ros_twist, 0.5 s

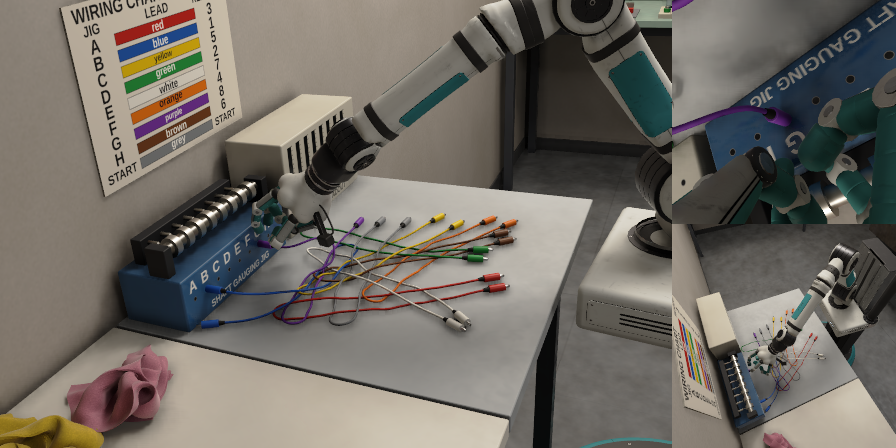R 693 284 81, 69 7 -73, 72 8 69, 36, tips 0 28 100, 26 -8 108, 16 20 146, -15 20 147, -26 -9 108. Camera -70 1227 666, 50 -75 -43, -85 -52 -8

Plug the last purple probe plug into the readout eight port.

twist: {linear: {x: -0.046, y: -0.065, z: 0.037}, angular: {x: 0.01, y: 0.11, z: -0.63}}
gripper: {position: 0.035}
thumb: {thumb_x: 0.000, thumb_y: 0.000, thumb_z: 0.000}
index: {index_x: 0.000, index_y: 0.000, index_z: 0.000}
middle: {middle_x: 0.000, middle_y: 0.000, middle_z: 0.000}
ring: {ring_x: 0.000, ring_y: 0.000, ring_z: 0.000}
little: {little_x: 0.000, little_y: 0.000, little_z: 0.000}
